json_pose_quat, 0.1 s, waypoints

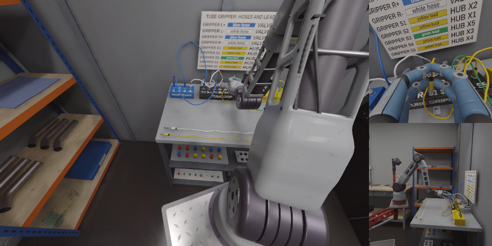R 829 -296 137, 91 -35 -21, -39 -90 -18, 0, tips 18 -2 146, 18 7 145, -18 12 145, -18 -10 145. Camera 287 166 500, 64 -20 -74, -30 -95 0
{"arm": {"position": [0.829, -0.296, 0.137], "rotation": [0.058, 0.747, -0.212, 0.627], "gripper": 0.000, "thumb": [0.018, -0.002, 0.146], "index": [0.018, 0.007, 0.145], "middle": [-0.018, 0.012, 0.145], "ring": [-0.018, -0.010, 0.145]}}

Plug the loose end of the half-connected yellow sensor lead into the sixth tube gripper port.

{"arm": {"position": [0.856, -0.333, 0.128], "rotation": [0.122, 0.695, -0.140, 0.695], "thumb": [0.018, 0.026, 0.126], "index": [0.018, -0.033, 0.116], "middle": [-0.018, -0.027, 0.119], "ring": [-0.018, 0.028, 0.118]}}
